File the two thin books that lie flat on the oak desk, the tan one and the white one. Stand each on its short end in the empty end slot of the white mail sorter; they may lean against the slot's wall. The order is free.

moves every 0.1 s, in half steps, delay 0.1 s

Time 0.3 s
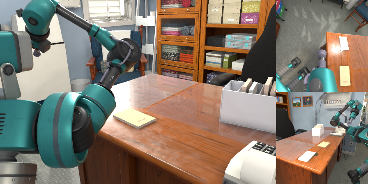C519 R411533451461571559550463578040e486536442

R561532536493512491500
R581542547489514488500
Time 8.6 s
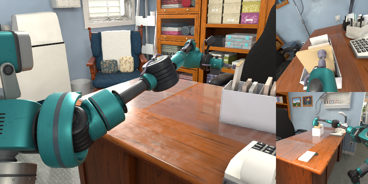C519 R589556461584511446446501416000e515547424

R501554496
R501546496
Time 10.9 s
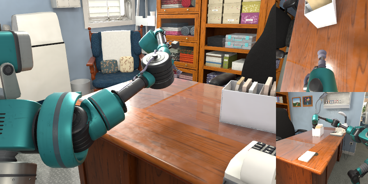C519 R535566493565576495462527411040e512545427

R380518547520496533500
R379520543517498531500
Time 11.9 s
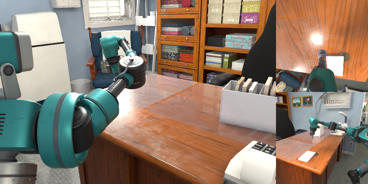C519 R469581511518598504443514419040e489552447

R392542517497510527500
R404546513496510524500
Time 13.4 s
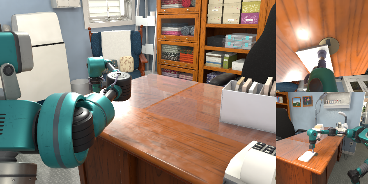C519 R446604515500600500436500423000e479566453

R500502500
R500488500
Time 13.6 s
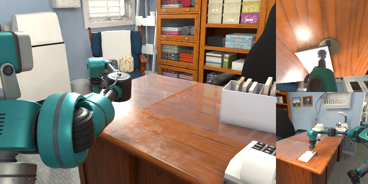C519 R446605515500600500436500423000e479566453

R500472500
R500460500
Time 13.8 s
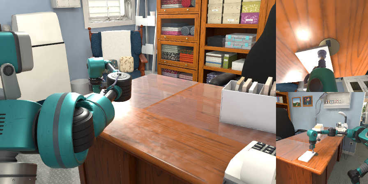C519 R446604515500600500436500423000e479566453

R500460500
R500474500
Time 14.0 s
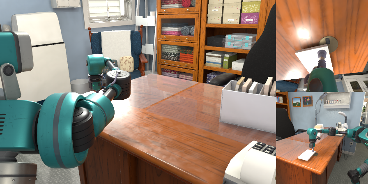C519 R447600515500600500436500423000e479564453

hold
hold
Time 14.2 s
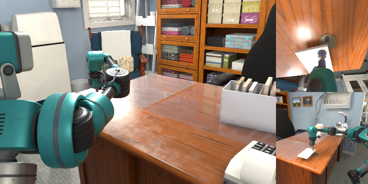C519 R446597515500600500436500423000e478562453

hold
R510472501501500496500
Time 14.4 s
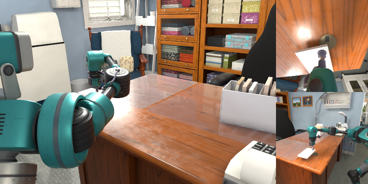C519 R447597515500600500436500423000e478562453

R524444504501498492500
R555434506500496481500
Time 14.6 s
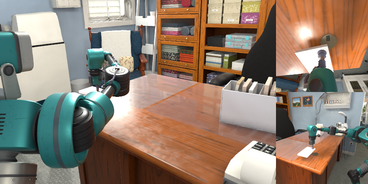C519 R448592515502600500436501423000e478561453

R586438509500494470500
R602438506499494466500
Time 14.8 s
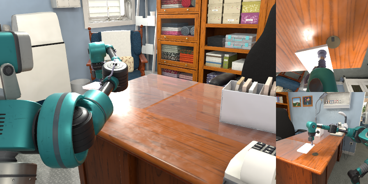C519 R456585516510599500438506422000e477556453

R607438503499494466500
R608436500499494468500
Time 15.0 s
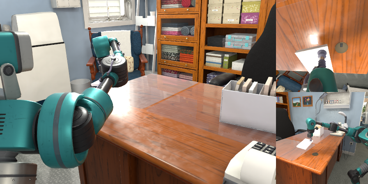C519 R470577517525597500442515420000e477549451

R608436495497496467500
R610438490495496466500
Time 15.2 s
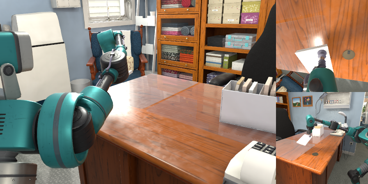C519 R479572516534594500444519419000e477547450

R609440485492496468500
R608440476490498469500
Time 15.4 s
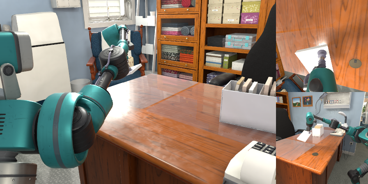C519 R494564514547588497449525418000e477542448

R607442472488500468500
R607444466485502469500
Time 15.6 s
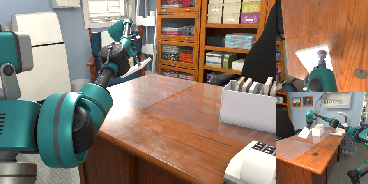C519 R503559512555584494451526417000e478540447

R605444460483502469500
R603444453483504471500
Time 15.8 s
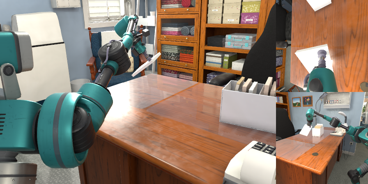C519 R517551507566574487454526415000e479537446

R604448450480504472500
R601448446480506472500
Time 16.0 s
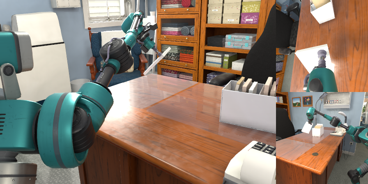C519 R525547502571568483455525415000e480537445

R600450444478506471500
R599452441478506473500
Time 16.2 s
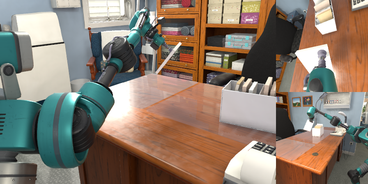C519 R536541496577559476455523414000e483535443

R600456439477508475500
R599460435474510476500
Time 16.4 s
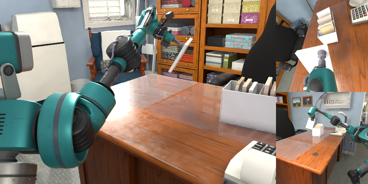C519 R550535488582547467454519413000e487535441

R596464432473510476500
R597464430474508476500
